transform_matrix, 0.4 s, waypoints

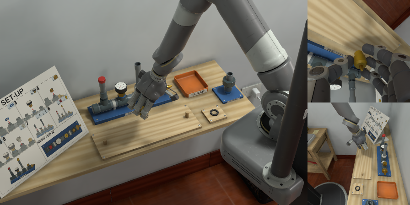R 566 138 129, 27 21 -94, -32 94 12, 23, tips 0 -21 175, 30 15 176, 0 25 179, -30 16 176. Base. Camera -484 941 1395, 56 -46 -68, -64 -77 -1
matrix: -0.908 -0.320 0.271 0.566 -0.268 0.940 0.212 0.138 -0.323 0.120 -0.939 0.129; gripper: 0.023; thumb: 0.000 -0.021 0.175; index: 0.030 0.015 0.176; middle: 0.000 0.025 0.179; ring: -0.030 0.016 0.176
base: 0.000 0.000 0.000

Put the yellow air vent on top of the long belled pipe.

matrix: -0.940 -0.194 0.282 0.658 -0.143 0.971 0.192 0.074 -0.311 0.140 -0.940 0.229; gripper: 0.009; thumb: 0.000 -0.014 0.172; index: 0.030 0.016 0.176; middle: 0.000 0.012 0.175
